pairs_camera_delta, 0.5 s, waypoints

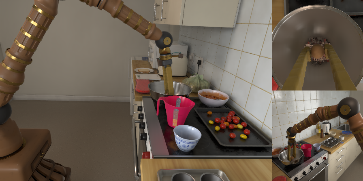R 202 20 1088, 16 91 38, 16 35 -92, 44. Camera 1390, 4 -93 -36

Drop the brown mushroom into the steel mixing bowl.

position x=-1 y=+12 z=+7 rotation rx=+0.1 ry=+0.0 rz=-0.1 grip=-3
